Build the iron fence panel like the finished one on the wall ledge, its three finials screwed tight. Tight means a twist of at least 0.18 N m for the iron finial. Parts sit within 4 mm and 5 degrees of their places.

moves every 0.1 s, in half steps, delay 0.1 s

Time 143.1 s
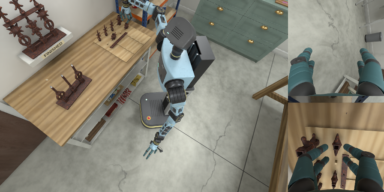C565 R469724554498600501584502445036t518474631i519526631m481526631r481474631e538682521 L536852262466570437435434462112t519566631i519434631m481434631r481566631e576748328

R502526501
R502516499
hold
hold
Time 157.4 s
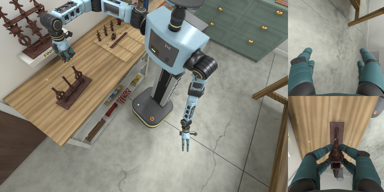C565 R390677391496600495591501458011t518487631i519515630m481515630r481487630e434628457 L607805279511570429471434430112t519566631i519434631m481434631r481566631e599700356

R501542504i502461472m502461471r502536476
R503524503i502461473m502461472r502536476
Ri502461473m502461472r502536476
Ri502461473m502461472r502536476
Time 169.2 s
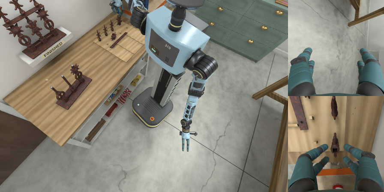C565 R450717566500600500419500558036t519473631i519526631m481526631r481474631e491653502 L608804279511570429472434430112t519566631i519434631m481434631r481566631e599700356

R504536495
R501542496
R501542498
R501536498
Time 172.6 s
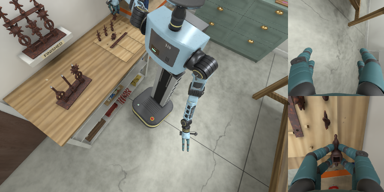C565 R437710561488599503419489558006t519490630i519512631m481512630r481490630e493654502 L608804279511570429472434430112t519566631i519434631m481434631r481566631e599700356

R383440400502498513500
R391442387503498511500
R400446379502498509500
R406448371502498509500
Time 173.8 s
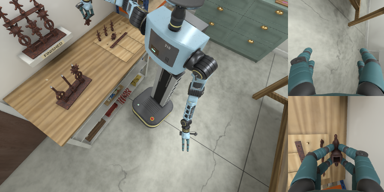C565 R394687502478597506419478555006t519490630i519512631m481512630r481490630e479654499 L608804279511570429472434430112t519566631i519434631m481434631r481566631e599700356

R458460342500498500500
R463462341t500525486m500463474
R468462339499496498500
R472464338e416456461
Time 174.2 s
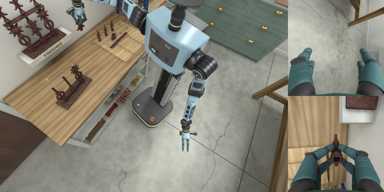C565 R387681478478597506419478554006t519490630i519512631m481512630r481490630e468648496 L607805279511570429472434430112t519566631i519434631m481434631r481566631e599700356

R474464338499496496500
R477464337
R480464338499498496500
R483466337497498495500
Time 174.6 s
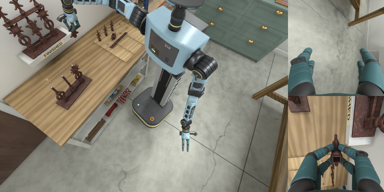C565 R383676453480598506417480553006t519490630i519512631m481512630r481490630e454639488 L607804279511570429471434430112t519566631i519434631m481434631r481566631e599700356

R487466336497498495500
R490468335497498495500
R492470335497498495500
R494470334498496493500e440432385
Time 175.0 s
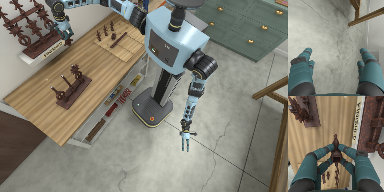C565 R380672427483598505416483552006t519490630i519512631m481512630r481490630e443628474 L607805279511570429471434430112t519566631i519434631m481434631r481566631e599700356

R496470334498496493500e447438374
R498472333498496493500e456444364
R502474334498496491500e466452353
R504476335497496489500
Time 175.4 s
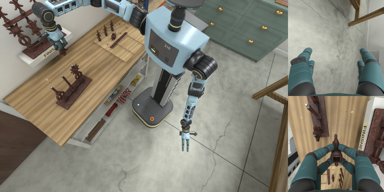C565 R379668402488599505414487550006t519490630i519512631m481512630r481490630e435619454 L607805279511570429471434430112t519566631i519434631m481434631r481566631e599700356

R505478339495496488500
R506486356496496486500
R508496379496494486500
R508514421495496488500
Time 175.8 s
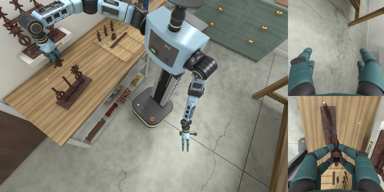C565 R379665378495600504413494549006t519490630i519512631m481512630r481490630e433617430 L607805279511570429472434430112t519566631i519434631m481434631r481566631e599700356

R507526456496496493500
R504524485
hold
R502504501
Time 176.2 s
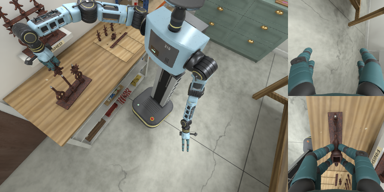C565 R380669370500600502412499547006t519490630i519512631m481512630r481490630e434619423 L607805279511570429472434430112t519566631i519434631m481434631r481566631e599700357

hold
hold
hold
Rt499524486m501463473
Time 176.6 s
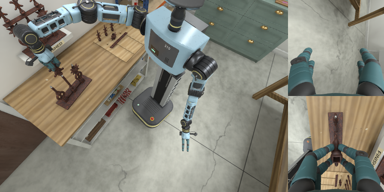C565 R380670370500600502412499547006t519490630i519512631m481512630r481490630e433620423 L607805279511570429472434430112t519566631i519434631m481434631r481566631e599700356

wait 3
R505496504
R507496504
hold
R505496504
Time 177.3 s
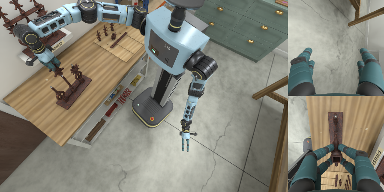C565 R380670370500600502412499547006t519490630i519512631m481512630r481490630e433620424 L607805279511570429472434430112t519566631i519434631m481434631r481566631e599700356

hold
R503496503
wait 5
R504502501499498502500
R502508501501498504500
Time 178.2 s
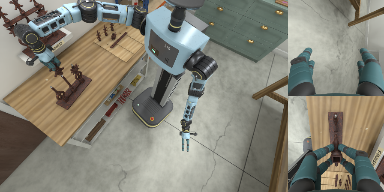C565 R380670370500600502412499547006t519490630i519512631m481512630r481490630e433620425 L607805279511570429472434430112t519566631i519434631m481434631r481566631e599700356

R501514502
R501518502
R504520501499498502500
R504522501
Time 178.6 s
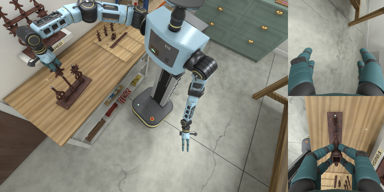C565 R380673370498600502411497546006t519490630i519512631m481512630r481490630e433621426 L607805279511570429472434430112t519566631i519434631m481434631r481566631e599700356

R504522501
R504520501
R504514501
hold
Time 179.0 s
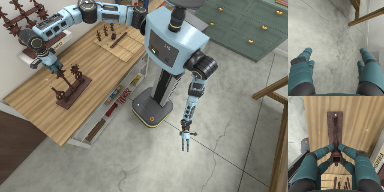C565 R380677370498600502411497545006t519490630i519512631m481512630r481490630e432622426 L607805279511570429472434430112t519566631i519434631m481434631r481566631e599700356

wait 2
Rt500524487m500463472
hold
R501500502
R501514502
R502532501
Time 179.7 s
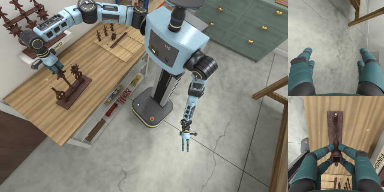C565 R380677370498600502411497545006t519489630i519512631m481512630r481490630e432623427 L607805279511570429472434430112t519566631i519434631m481434631r481566631e599700356

R504552501e497518497
R504568501e497522497
R503576503e497528497
R503580503e496532493
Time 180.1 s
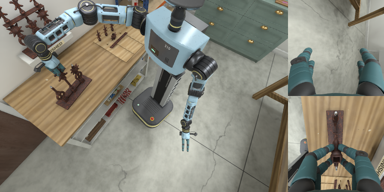C565 R380686370498600502411497545006t519489630i519512631m481512630r481490630e432626426 L607805279511570429472434430112t519566631i519434631m481434631r481566631e599700356

R503582503e498536493
R504580501e499534489
R502572501
R502560501
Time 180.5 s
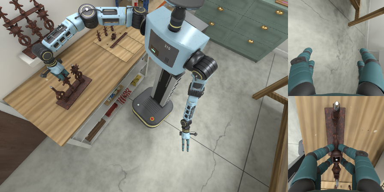C565 R380699370498600502411497545006t519489630i519512631m481512630r481490630e432631425 L607805279511570429472434430112t519566631i519434631m481434631r481566631e599700356

R503548503
R503536503t500518491i500469481m500470481r500529482
R504522501t500506497i500488495m500489495r500511495
R504510501t500499500i500501500m500501500r500499500
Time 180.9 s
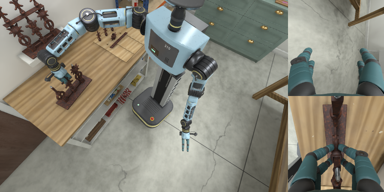C565 R380708370498600502411497545007t519489630i519512631m481512630r481490630e432635424 L607805279511570429472434430112t519566631i519434631m481434631r481566631e599700356

Rt500497500i500503500m500503500r500497500
Rt500496500i500505500m500505500r500496500
Rt500486500i500513500m500514500r500485500
Rm500512500r500487500
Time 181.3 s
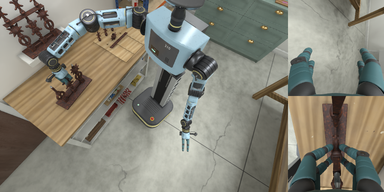C565 R380708370498600502411497545016t519485630i519517631m481517630r481485631e432635424 L608805279511570429472434430112t519566631i519434631m481434631r481566631e599700356

Rt500492500i500508500m500507500
hold
Rr500499500
hold
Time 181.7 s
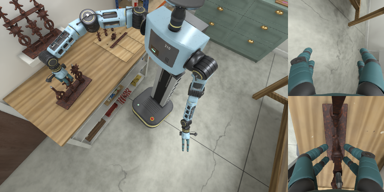C565 R380709370498600502411497545036t519474631i519526631m481526631r481474631e432635424 L608805279511570429472434430112t519566631i519434631m481434631r481566631e599700356

hold
R502478501
R502454501
R502430501
R504418501
R503410503
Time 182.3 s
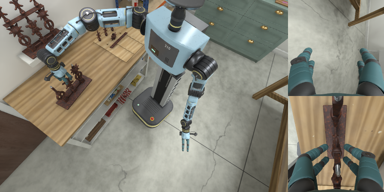C565 R380702370498600502411497545036t519474631i519526631m481526631r481474631e432631426 L607805279511570429472434430112t519566631i519434631m481434631r481566631e599700356

R503408503499500502500e501460511
R505418512501500511500e500454527
R511430526503498520500
R520444552503498526500
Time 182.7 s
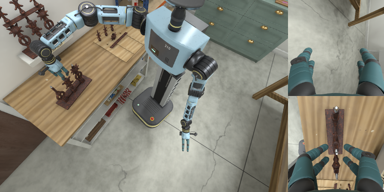C565 R380688371495600502411494545036t519474631i519526631m481526631r481474631e432625430 L608805279511570429472434430112t519566631i519434631m481434631r481566631e599700356

R532452576502498530500
R543460604502498528500
R551466625502498523500
R559478642501498517500
